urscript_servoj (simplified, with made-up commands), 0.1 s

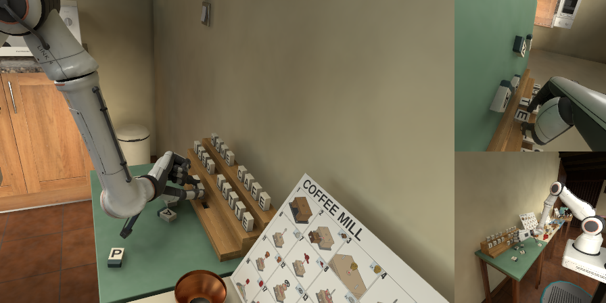R joints 15 46 120 -40 -81 -33, 684 53 65, 91 10 -41, -5 99 12, 14, tips 21 41 176, 22 90 179, 9 64 89, -15 61 79, -31 59 72. Torso joints 518. Base. Camera 423 -747 620, 36 81 -46, 93 -36 8
servoj([0.2567, 0.8004, 2.0914, -0.7004, -1.4086, -0.5812])
rq_move(229)
set_thumb([0.021, 0.041, 0.176])
set_index([0.022, 0.090, 0.179])
set_middle([0.009, 0.064, 0.089])
set_ring([-0.015, 0.061, 0.079])
set_little([-0.031, 0.059, 0.072])
set_torso([0.518])
set_base([0.000, 0.000, 0.0000])

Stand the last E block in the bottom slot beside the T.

servoj([0.2609, 0.7999, 2.0941, -0.7033, -1.4099, -0.5822])
rq_move(224)
set_thumb([0.021, 0.040, 0.176])
set_index([0.022, 0.092, 0.179])
set_middle([0.009, 0.063, 0.090])
set_ring([-0.014, 0.061, 0.079])
set_base([0.000, 0.000, 0.0001])
